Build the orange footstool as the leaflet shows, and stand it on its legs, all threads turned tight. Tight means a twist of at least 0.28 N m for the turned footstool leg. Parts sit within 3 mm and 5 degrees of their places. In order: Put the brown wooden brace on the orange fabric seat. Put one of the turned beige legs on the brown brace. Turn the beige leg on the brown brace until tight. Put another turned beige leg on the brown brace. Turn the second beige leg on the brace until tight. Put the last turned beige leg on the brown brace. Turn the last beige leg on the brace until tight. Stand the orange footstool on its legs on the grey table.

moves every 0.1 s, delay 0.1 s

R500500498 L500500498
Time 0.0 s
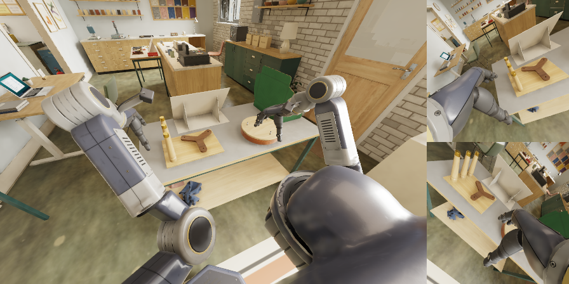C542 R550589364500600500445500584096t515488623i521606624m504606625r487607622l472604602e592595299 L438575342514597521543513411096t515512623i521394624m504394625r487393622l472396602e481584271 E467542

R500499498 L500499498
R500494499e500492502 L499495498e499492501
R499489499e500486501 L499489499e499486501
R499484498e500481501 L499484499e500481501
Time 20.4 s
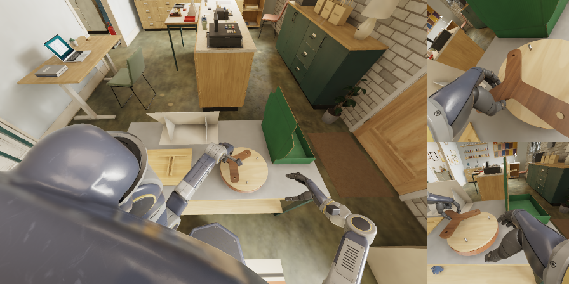C555 R578659300436571529527486595088t515496625i521598625m504599625r488599622l472598606e551632200 L518675346500600500452500413038t515477624i523424625m505424625r490457556l478458551e451633261 E532554

L535506494500501498500
L524513495499500497500
L512516497498500496500
L503515499
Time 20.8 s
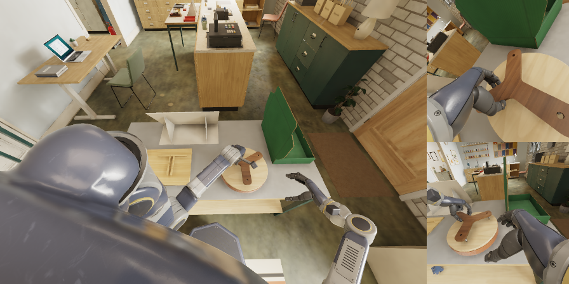C555 R578659300436571529527486595088t515496625i521598625m504599625r488599622l472598606e551632200 L530679344503600498451500413038t515477624i523424625m505424625r490457556l478459551e456633265 E532554

L498510499499500498500
hold
hold
hold
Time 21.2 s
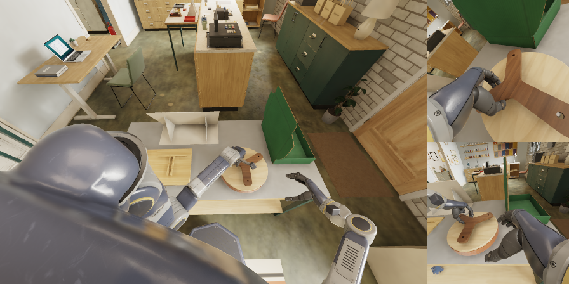C555 R578659300436571529527486595088t515496625i521598625m504599625r488599622l472598606e551632200 L530682344505600497451500413038t515477624i523424625m505424625r490457556l478458551e455633265 E532554

hold
hold
L498501498
hold
L498500499
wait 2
Lm500518494l502502503
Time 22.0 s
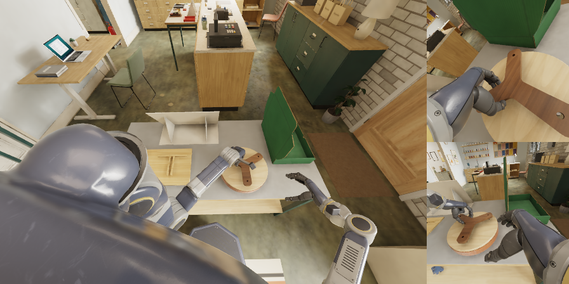C555 R578659300436571529527486595088t515496625i521598625m504599625r488599622l472598606e551632200 L529682344505600497451500413038t515477624i523424625m505424625r490457556l478459551e455633264 E532554

hold
Ll502502503
Ll501502502
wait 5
L499499499501499500500
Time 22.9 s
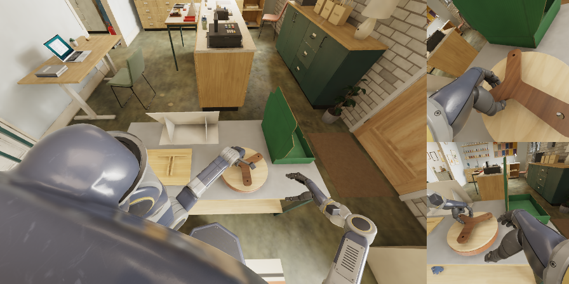C555 R578659300436571529527486595088t515496625i521598625m504599625r488599622l472598606e551632200 L529682344505600497451500413038t515477624i523424625m505424625r490457556l480462555e455633264 E532554

L499498500502498500500
hold
hold
hold
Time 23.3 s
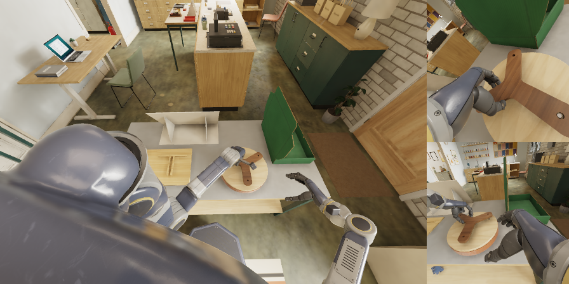C555 R578659300436571529527486595088t515496625i521598625m504599625r488599622l472598606e551632200 L529681344505600499452501412038t515477624i523424625m506424625r490457556l480462555e455633264 E532554

L499500499501500499500
L499499499503500498500
hold
L499501498
L499503498
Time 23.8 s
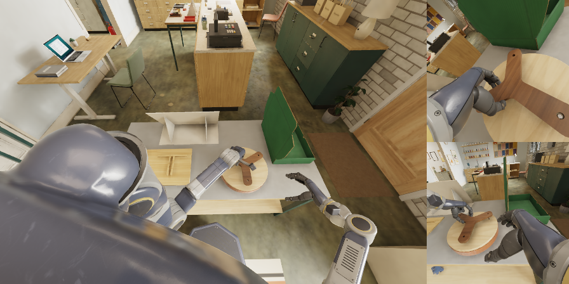C555 R578659300436571529527486595088t515496625i521598625m504599625r488599622l472598606e551632200 L530681345507600502452505412038t515477624i523424625m506424625r490457556l480462555e454633264 E532554

L499504499
L499504499
L499505499
L499505498
